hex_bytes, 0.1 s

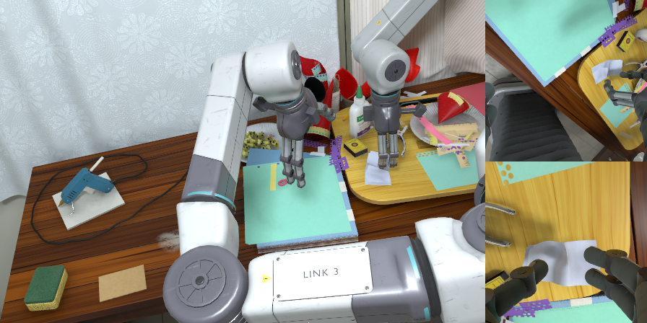R 203 827 1003, 0 100 0, -5 0 -100, 34, tips 0 -26 145, 12 25 146, -12 25 146. L 37 660 848, 22 93 30, 54 -37 75, 126, tips 0 75 145, 12 -74 147, -12 -74 147. Camera 917, -9 62 78, 99 14 0

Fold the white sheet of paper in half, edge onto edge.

80180A83180C7F387BB6E800800800800800800800800800800800800800800800000800800800800800800800800800
